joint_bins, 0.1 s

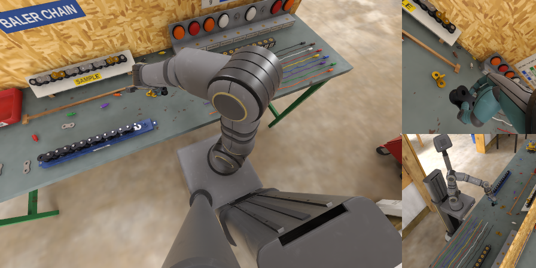R joints -35 2 -1 121 -46 43 84, 434 154 84, 0 0 -100, 94 -34 0, 9, tips 15 23 90, 15 53 92, 5 37 54. Torso joints 512. Base. Camera -9 138 578, 34 -14 -93, -37 -93 0

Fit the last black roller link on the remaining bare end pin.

121 127 135 129 128 130 129 0 128 128 128 128 128 128 128 128 128 128 128 128 128
